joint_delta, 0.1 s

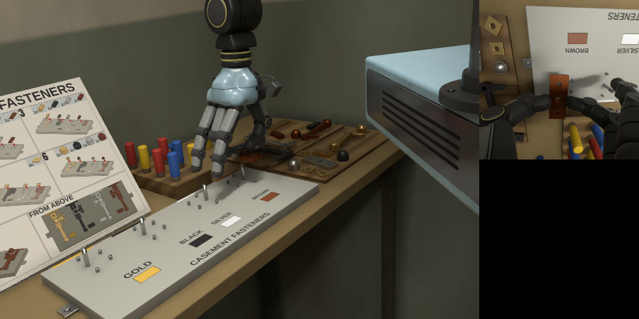R joints -32 42 8 114 -3 25 -92, 514 384 80, -5 6 -100, -67 74 7, 21, tips 0 -25 159, 30 95 176, 0 20 161, -30 96 176. Torso joints 620. Base. Camera -372 403 401, 94 -1 -35, -6 -99 -11

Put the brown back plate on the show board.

R502503509500497500491485t500509496i500500500m500487494r500500500 B500500500
